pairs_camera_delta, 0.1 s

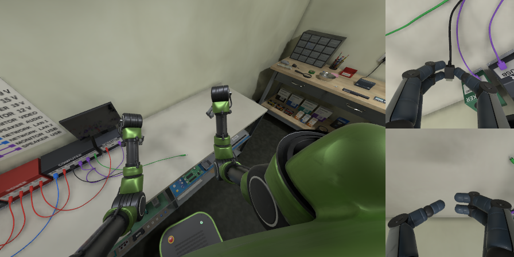R 122 -89 798, -22 46 86, -68 56 -47, 16, tips 0 -17 130, 12 16 130, -12 16 130. L -334 78 772, 3 52 85, -99 -10 10, 15, tips 0 16 145, 12 -16 146, -12 -16 146. Base. Head -24 50. Camera 1601, 0 -64 -77

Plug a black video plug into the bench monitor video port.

R: position x=+0 y=+0 z=+0 grip=-1 thumb thumb_x=+0 thumb_y=+0 thumb_z=+0 index index_x=+0 index_y=+1 index_z=+0 middle middle_x=+0 middle_y=+0 middle_z=+0 | L: position x=-54 y=+10 z=-16 rotation rx=+5.0 ry=-11.1 rz=-14.8 grip=-14 thumb thumb_x=+0 thumb_y=-8 thumb_z=-3 index index_x=+0 index_y=+7 index_z=-2 middle middle_x=+0 middle_y=+7 middle_z=-2
